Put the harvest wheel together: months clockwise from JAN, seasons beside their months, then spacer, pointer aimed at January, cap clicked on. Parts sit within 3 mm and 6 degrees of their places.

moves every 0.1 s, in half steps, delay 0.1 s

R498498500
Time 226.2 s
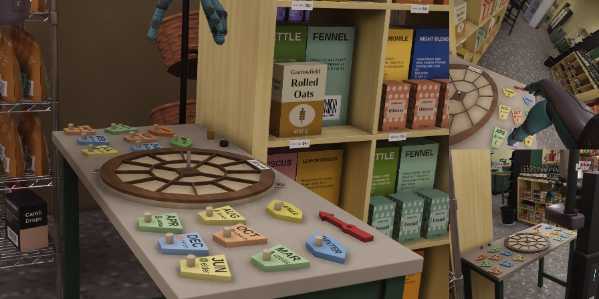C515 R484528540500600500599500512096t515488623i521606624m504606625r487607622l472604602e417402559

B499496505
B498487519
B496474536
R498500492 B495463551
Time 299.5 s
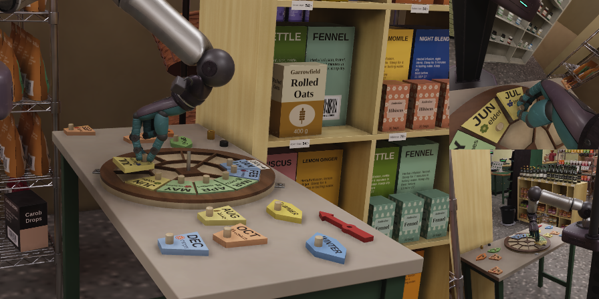C515 R463595579486599494407489536004t514535624i524555626m506554625r490542556l478542551e431497602

hold
R498502498
hold
hold
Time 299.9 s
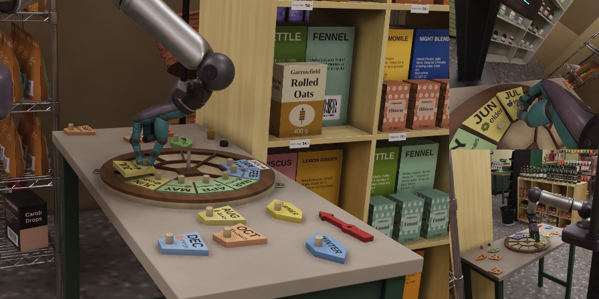C515 R463596578486599494407489536005t515535625i525555626m506554625r490543556l478542551e431498603

Rt503510497i497490497
Ri497490496
hold
Rt503511497
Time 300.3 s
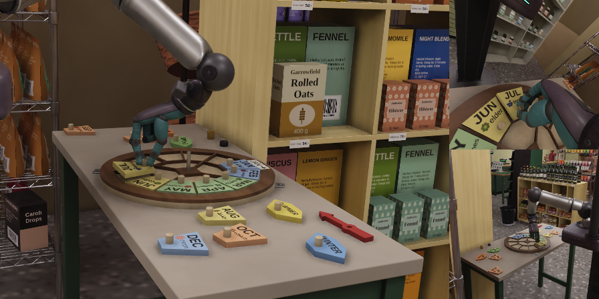C515 R463596578486599494407489536004t515535625i525555626m506554625r490543556l478542551e431498603

R500500498496504502500i497490496
R500502500490510504500
R502506502488512504500t504512496i497489496
R500508502490510504500
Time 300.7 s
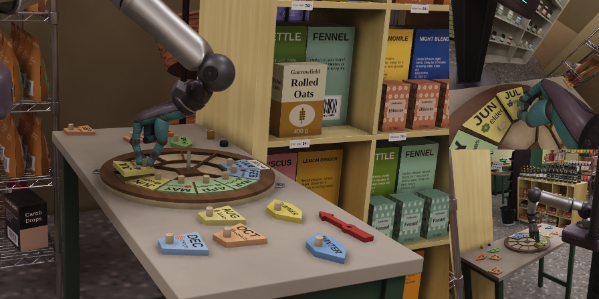C515 R463597579485598491409489539004t515535625i525555626m506554625r490543556l478542551e431498603

R500510500
R500512500
R502510500t503512496
R504508500i496488495
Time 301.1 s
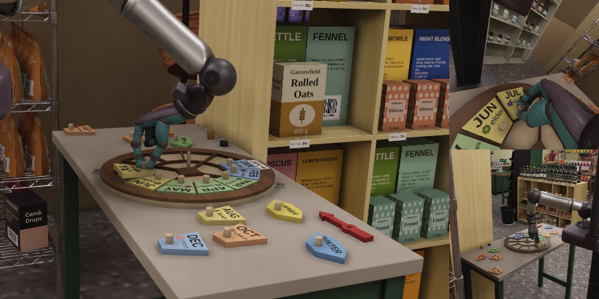C515 R463598579483598488410489542004t515536624i525555626m506554625r490543556l478542551e432500603

R500506498504500492500
R496506494508500484500
R494504494508500482500e480488510
R494502496506500486500
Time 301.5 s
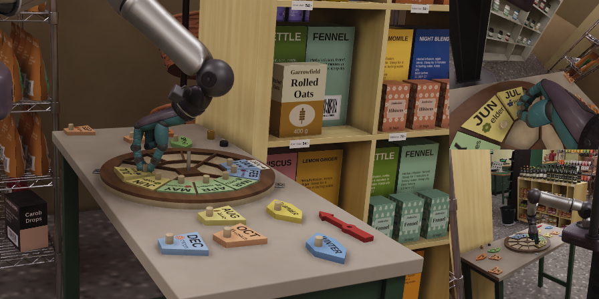C515 R463600579489599491409494542004t515536624i524555626m506554625r490543556l478542551e431500603

hold
R498500496
hold
hold
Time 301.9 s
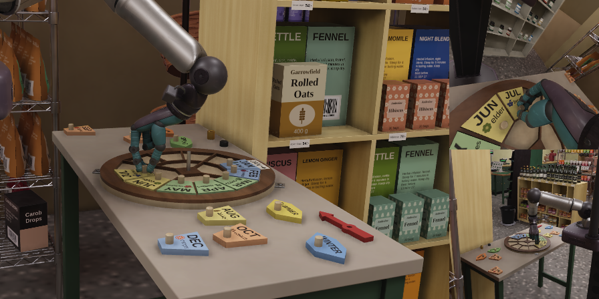C515 R463600579492599492409496542004t515535624i524555626m506554625r490543556l478542551e429499604

R500500498t503509497i498491497
R500502498t501503499i499497499m500499500
R500500498t500499500i500501500m500501500
R498496498t500497500i500503500m500503500
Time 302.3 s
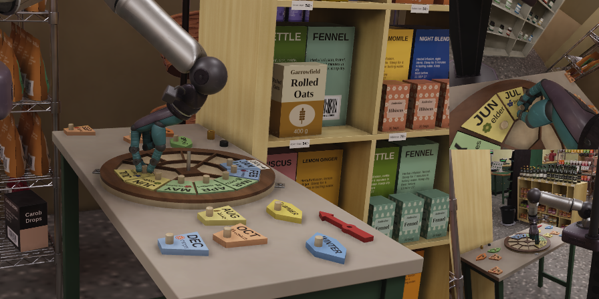C515 R463600579492599492409496542005t515535624i524556627m506554625r490543556l478542551e429499604

R498488498t500495500i500505500m500506500
R500476496500502500500t500486500i500516499m500516500r500499502l501498502
R504452492500512500500t500490500i499513499r500498506l501497503
R508434484502524500500t500494500i500508499m500509500r500499504l500499504
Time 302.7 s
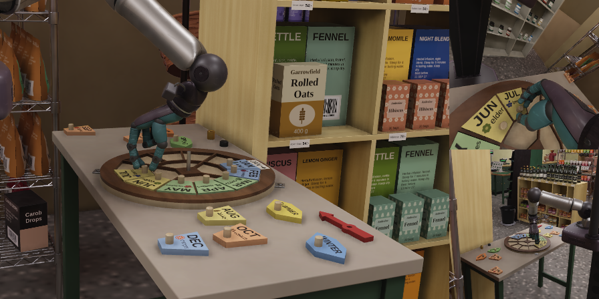C515 R463598579492599492410496543025t514526625i524566626m506565625r490542557l479541552e429498604

R518434470502548498500r500499503l500499503
R525448456502568498500i500499500r500500502
R535470446502586498500l500500502e545474455
R537484442502594498500r500500502l501500502e547482455
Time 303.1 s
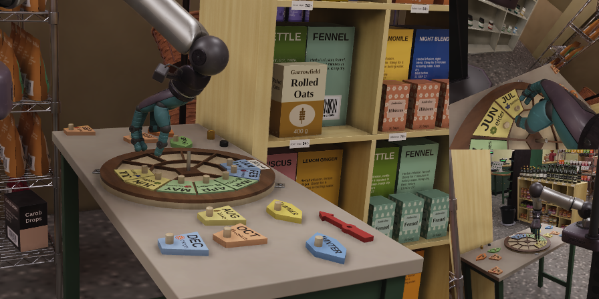C515 R466589574492600495425497566033t514523624i524570626m506570625r490541562l478539556e431491600

R539494440502598496500r500500502
R539496440500600496500r500500502l501500502
R537498438500600496500r500500502
R537500438500600496500l500500502
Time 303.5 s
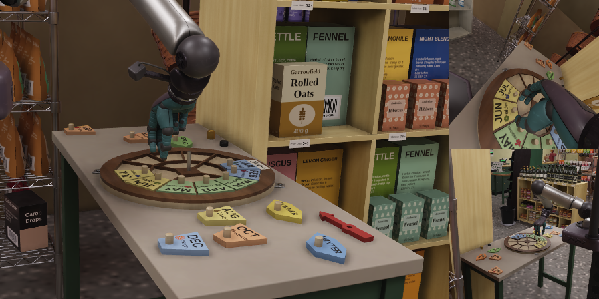C515 R472588565492600500471497596032t514523624i524570626m506570625r490541564l479539558e439488593

R537500440498600496500e520484470
R537498440498600496500r500499501e512486478
R537498440498600496500e506486486
R537498440498600496500e500484490
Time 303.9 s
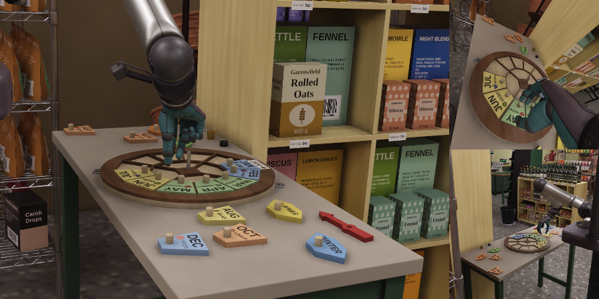C515 R479588555495600503527498596032t514523624i524570626m506570625r490540566l479539560e443485587

R537498440498600496500e494482496
R537500442496600498500e486484504
R535500442496600498500e480484512
R537500444496600498500e474486518
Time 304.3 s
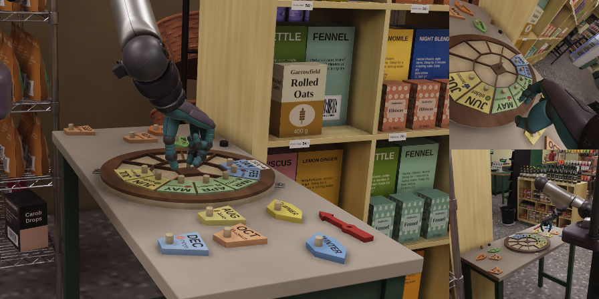C515 R486588544499600504579499561032t514523624i524570626m506570625r490540566l479539560e442481586

R537500442496600498500e472488520
R537502444496600500500e470490522
R537510444496600500500e474496522
R537518446496596500500e484502516
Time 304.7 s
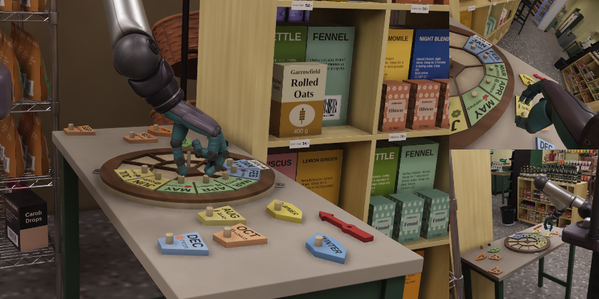C515 R491588536500600503599500515032t514523624i524570626m506570625r490540566l479539560e439480588

R531530454496582500500e496510512
R526536464496566500500e506520506
R516540478496542500500e512528506
R508536488e512534510
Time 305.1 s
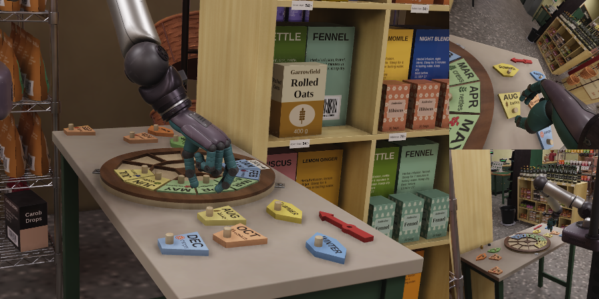C515 R497593529500600501595500470032t514523624i524570626m506570625r490540566l479539560e438481589

R502526494e508530510
R500516496e506522508
R500508500500500500500e502512504
R500504500e502506502
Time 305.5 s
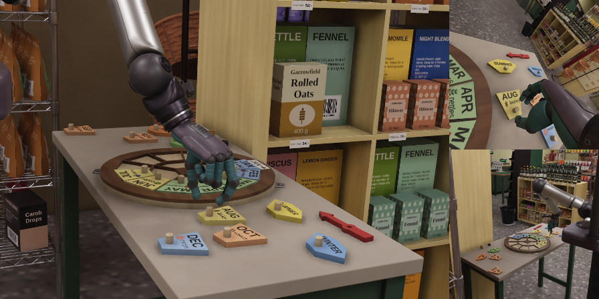C515 R497597528500600500593499464032t514523624i524570626m506570625r490540566l479539560e439485591

Re500502502
hold
hold
R498512498t501505500i500494500m500496501
R498524498
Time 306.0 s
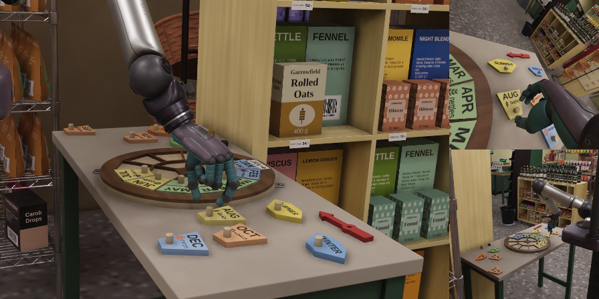C515 R497598528500600500593500464032t515523624i524570626m506570625r490540566l479539560e440486591

R498532498t500505500i500494500m500496500
R500530500t500505500i500494500m500494500
R500522498t500504500i500494500m500494500
R500514498t500504500i500494500m500495500
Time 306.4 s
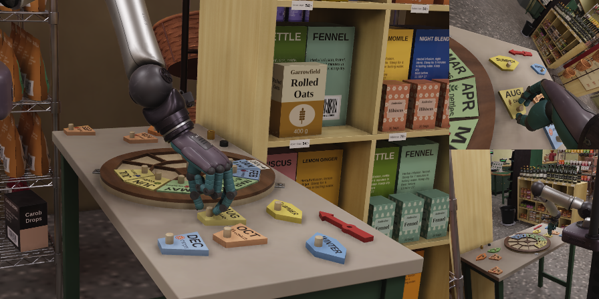C515 R497602528500600500594500465018t515530624i524562626m506564626r490540566l479539560e441491592

Rt500504500i500494500m500494500e502510504
Rt500504500i500494500m500494500
Rt500505500i500498500m500494500
Rt499500500m500494500
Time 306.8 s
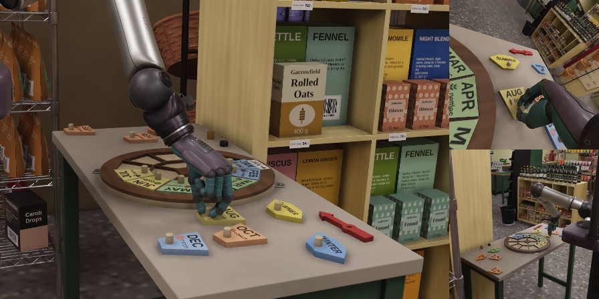C515 R498603528500600500593500464008t515533625i524556626m506557626r490540566l479539560e442493592

Rt500502499i500496499m500499499
Rt500506498i499493498m500498498r500500499l500500499
R498496500t501512497i499492498m500497498r500500497l501500497
R498486500t501514496i498493497m500495497
R494464504500494500500r500500497e488464492
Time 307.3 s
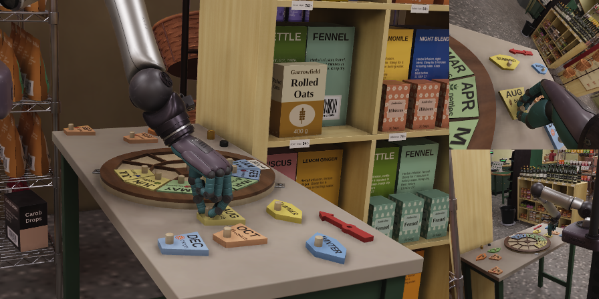C515 R498603528500600500593500465006t515534625i524554626m506555625r490540565l479539559e441493592

R490434512500484500500i498492497m499494497r500500497l501500497e474438492
R480420528502464498500m499494498e464432496
R469420548504440498500t502512496r500500497e462442500
R457442567504418498500r500500497l500500498
